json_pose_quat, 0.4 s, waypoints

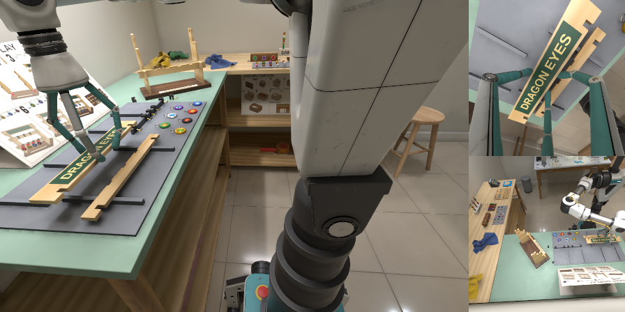R 467 -117 887, -4 0 -100, -100 0 4, 55, tips 0 -41 200, 24 18 198, -26 18 198. Base. Camera 118 256 1143, 10 -81 -58, -99 -9 -5
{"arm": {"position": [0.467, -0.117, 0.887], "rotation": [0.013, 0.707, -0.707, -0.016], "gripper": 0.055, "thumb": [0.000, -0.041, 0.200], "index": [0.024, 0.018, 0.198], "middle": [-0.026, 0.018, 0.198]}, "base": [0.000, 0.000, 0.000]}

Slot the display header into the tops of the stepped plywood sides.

{"arm": {"position": [0.499, -0.253, 0.948], "rotation": [-0.207, 0.751, -0.626, 0.012], "gripper": 0.041, "thumb": [0.000, -0.030, 0.197], "index": [0.020, 0.010, 0.197], "middle": [-0.023, 0.012, 0.197]}}
